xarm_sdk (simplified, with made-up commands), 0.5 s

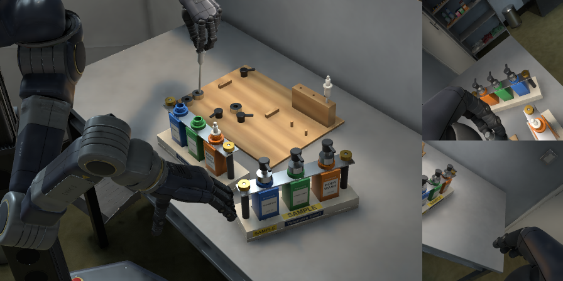R 271 -521 384, 0 0 -100, 98 20 0, 96, tips 15 -12 123, 21 106 124, 4 106 125, -13 107 122, -28 104 102. L 391 59 357, 0 -1 -100, -46 89 -1, 3, tips 15 -36 124, 24 -53 125, 6 -56 125, -10 -43 56, -22 -42 51. Base. Camera 212 -1287 1160, 10 77 -63, 98 -19 -7
right.set_servo_cartesian([270.7, -521.2, 383.8, -179.9, -0.3, 101.4])
right.set_gripper_position(850)
right.move_thumb(14.9, -12.1, 123.1)
right.move_index(21.1, 105.7, 124.2)
right.move_middle(4.0, 106.3, 125.3)
right.move_ring(-12.5, 106.7, 121.6)
right.move_little(-28.1, 104.4, 102.2)
left.set_servo_cartesian([391.3, 59.3, 356.5, -179.5, -0.1, -152.5])
left.set_gripper_position(29)
left.move_thumb(15.2, -36.2, 124.0)
left.move_index(24.1, -53.2, 125.0)
left.move_middle(5.9, -55.7, 125.3)
left.move_ring(-9.9, -42.9, 55.7)
left.move_little(-21.6, -41.8, 51.0)
base.move(0.0, 0.0, 0.0)

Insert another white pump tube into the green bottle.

right.set_servo_cartesian([270.6, -521.2, 384.1, -179.9, -0.2, 101.4])
left.set_servo_cartesian([358.0, 50.3, 329.0, -179.4, -0.4, -163.3])
left.set_gripper_position(0)
left.move_thumb(16.3, -43.9, 121.7)
left.move_index(22.3, -48.4, 123.1)
left.move_middle(5.8, -52.0, 123.9)
left.move_ring(-10.0, -43.2, 55.6)
left.move_little(-21.2, -41.7, 50.9)
base.move(-0.1, 0.0, 0.0)
